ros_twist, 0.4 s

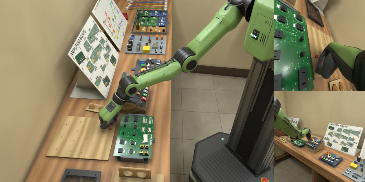R 724 -190 6, 7 -24 -97, 96 28 0, 0, tips 17 35 106, 19 56 108, 7 43 68, -10 41 60. Base. Camera 975 604 894, -34 -69 -64, -88 47 -2

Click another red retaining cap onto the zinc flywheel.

twist: {linear: {x: 0.005, y: -0.006, z: 0.047}, angular: {x: 0.00, y: 0.00, z: 0.00}}
gripper: {position: 0.001}
thumb: {thumb_x: 0.000, thumb_y: 0.000, thumb_z: 0.000}
index: {index_x: 0.000, index_y: 0.000, index_z: 0.000}
middle: {middle_x: 0.000, middle_y: 0.000, middle_z: 0.000}
ring: {ring_x: 0.000, ring_y: 0.000, ring_z: 0.000}
cmd_vel: {linear: {x: 0.000, y: 0.000}, angular: {z: 0.000}}
